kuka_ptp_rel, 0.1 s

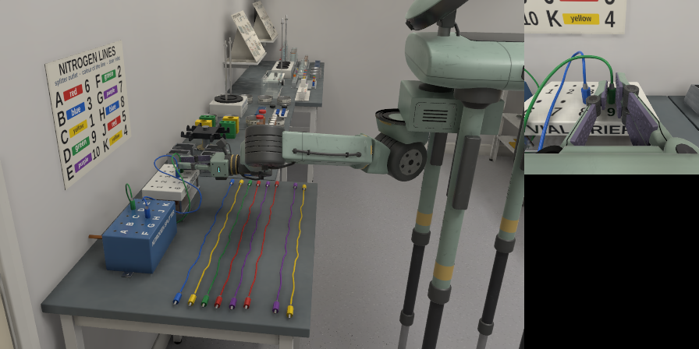R joints -29 102 116 119 1 -87 62, 847 -165 888, 100 1 -5, 1 -100 0, 12. Torso joints 598. Base. Camera 417 1201 1443, 12 -91 -38, -99 -14 1

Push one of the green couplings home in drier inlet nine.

GRIP(22.3)
